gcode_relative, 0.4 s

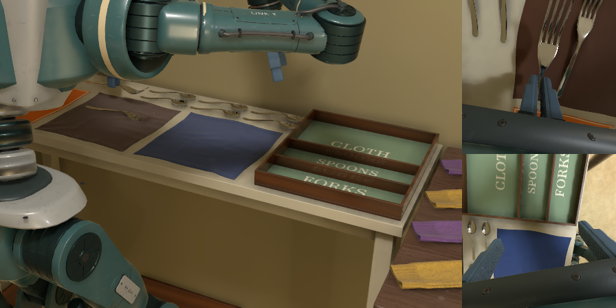R 418 -306 213, 0 -27 -96, -94 -34 10, 110. L 501 176 62, 0 0 -100, -100 0 0, 6. Base. Camera -829 -823 719, 79 40 -46, 45 -89 1

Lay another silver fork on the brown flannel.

T2 G91 G1 X-36.6 Y-32.8 Z-5.7 A0.1 B0.0 C0.4 S0.2
